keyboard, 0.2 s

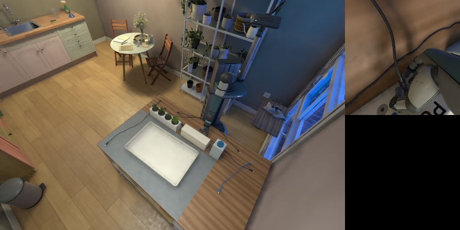R 283 1307 819, -74 67 -8, 61 62 -49, 13, tips 17 27 106, 17 67 108, 7 43 74. Base. Camera 2159, 1 77 63, 100 -2 0

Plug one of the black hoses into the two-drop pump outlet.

-
